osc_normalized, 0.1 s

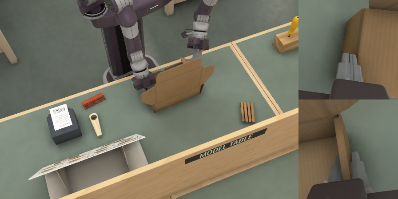R 479 -131 29, 57 -3 -82, -5 -100 0, 13. L 439 136 78, 58 -44 -69, -3 -85 52, 0. Base. Camera 1253 -465 1380, -49 21 -85, 46 89 -4

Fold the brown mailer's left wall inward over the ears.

[-0.001, 0.003, 0.001, 0.000, 0.000, 0.000, 1.00, 0.055, 0.044, 0.018, -0.074, -0.003, -0.004, 0.89, 0.000, 0.000, 0.000]
